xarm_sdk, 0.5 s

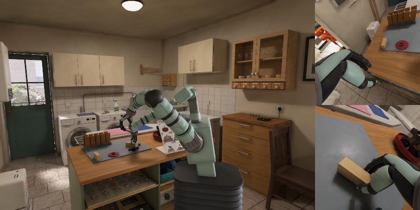R 634 -368 910, 22 11 -97, -10 -99 -14, 36, tips 12 15 104, 18 63 105, 4 63 105. L 497 74 1169, -7 -27 -96, -98 -15 11, 30, tips 12 -18 104, 18 -60 105, 3 -61 105. Base. Camera 11 1217 1474, 23 -96 -12, -97 -23 -1
right.set_servo_cartesian([634.4, -367.7, 909.6, -171.8, -12.1, -7.5])
right.set_gripper_position(377)
right.move_thumb(12.1, 15.0, 104.2)
right.move_index(17.9, 63.4, 105.1)
right.move_middle(3.9, 63.3, 104.7)
left.set_servo_cartesian([497.1, 73.9, 1169.1, 173.2, -14.8, -79.8])
left.set_gripper_position(313)
left.move_thumb(12.2, -18.3, 104.1)
left.move_index(17.8, -60.3, 105.3)
left.move_middle(3.3, -60.9, 105.1)
base.move(0.0, 0.0, 0.0)

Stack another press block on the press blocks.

right.set_servo_cartesian([634.8, -367.8, 909.3, -171.8, -12.1, -7.5])
right.set_gripper_position(92)
right.move_thumb(13.8, 30.4, 102.3)
right.move_index(17.9, 52.7, 104.3)
right.move_middle(3.9, 57.0, 104.9)
left.set_servo_cartesian([497.4, 73.8, 1168.9, 173.1, -14.8, -79.8])
left.set_gripper_position(314)
left.move_thumb(12.3, -18.9, 104.1)
left.move_index(17.8, -59.9, 105.3)
